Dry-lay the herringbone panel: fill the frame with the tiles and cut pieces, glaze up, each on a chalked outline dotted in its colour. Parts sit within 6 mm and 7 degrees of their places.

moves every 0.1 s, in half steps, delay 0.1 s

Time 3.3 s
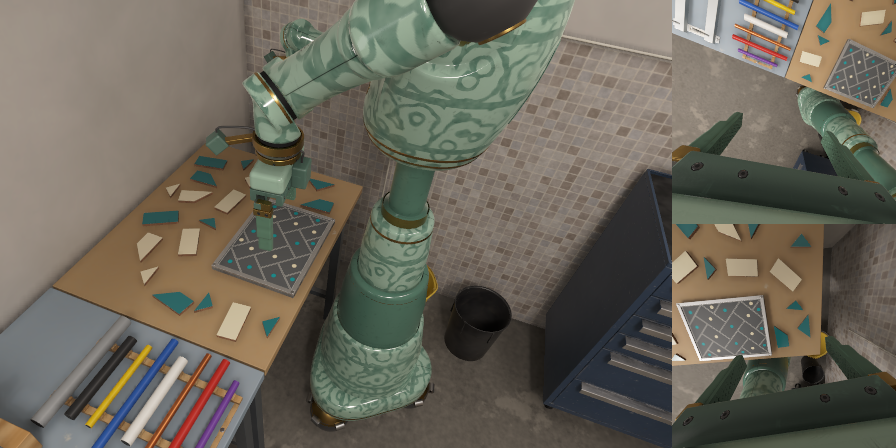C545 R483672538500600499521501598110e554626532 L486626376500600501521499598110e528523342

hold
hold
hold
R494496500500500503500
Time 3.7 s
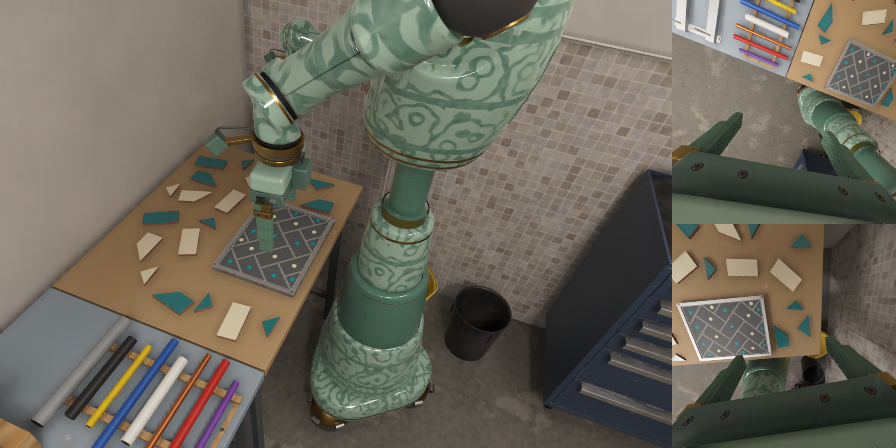C545 R483672538500600499521501598110e554626532 L486626375500600501521499598110e529522342

R477488498502498507500e489498517
R456476497502496513500e479494536
R438464493499494518500e470490554
R426454490499492524500e462484571
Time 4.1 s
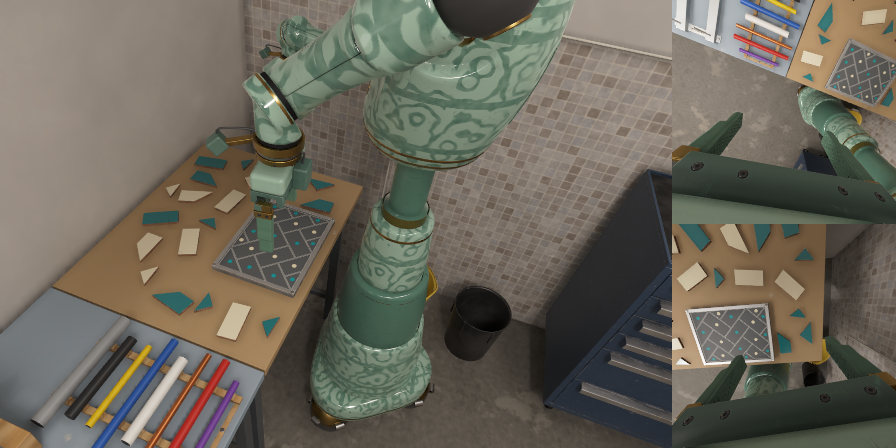C545 R477669537493600500519501598110e552626535 L486626375500600501521499598110e529522342

R426450487499492524500e456476586
R433450488499492521500e452464598
R449458495496492516500e452450610
R469470509496496510500e458436618
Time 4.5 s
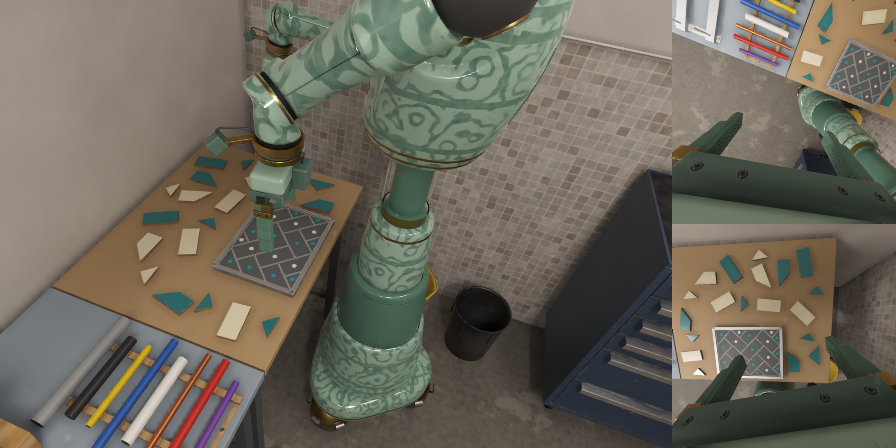C545 R462659535478598499513504599110e544621552 L486626375500600501521499598110e529522342

R491484530496502501500e465422619
R511496555497510494500e475410618
R531506580496522487500e489402612
R548510600497532483500e505400605
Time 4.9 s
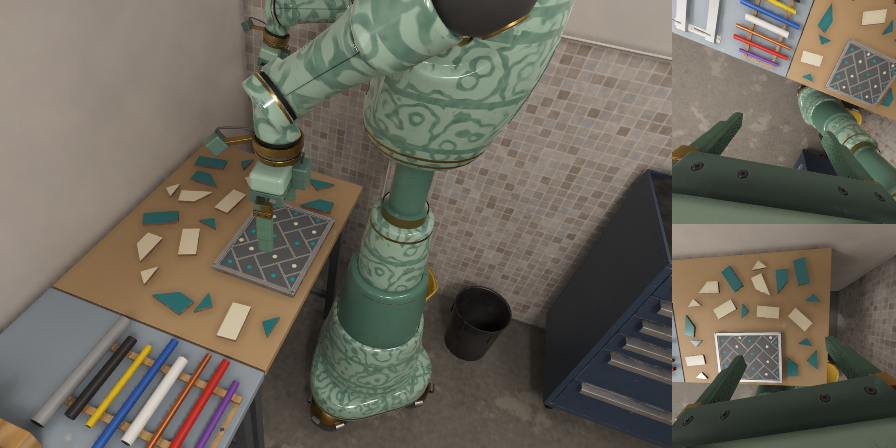C545 R461657542478598498516505599110e537606576 L486626375500600501521499598110e529522342

R561510615497540480500e516400593
R569508619497546480500e528404580
R570502615495548482500e535414564
R568500605495548485500e539426552
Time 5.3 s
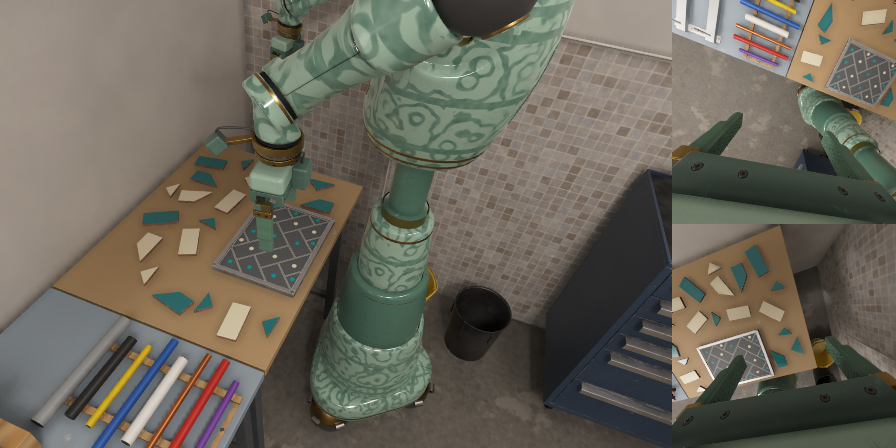C545 R474659564491600501544503590110e540586595 L486625375500600501521499598110e529522342

R561498587496544487500e537440539
R551496566497538492500e532456528
R536496546497526494500e524470518
R520498525499514496500e513484510
